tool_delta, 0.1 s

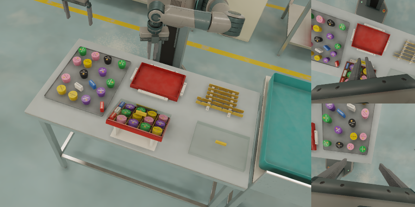R -344 1043 1294, 0 100 0, -94 0 33, 128. L 63 988 985, -1 100 -1, 99 1 14, 16. Base. Camera 1277, 7 81 58, 100 -8 0

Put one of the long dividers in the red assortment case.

R500500500500500500500 L466581541499500473500 B500500500
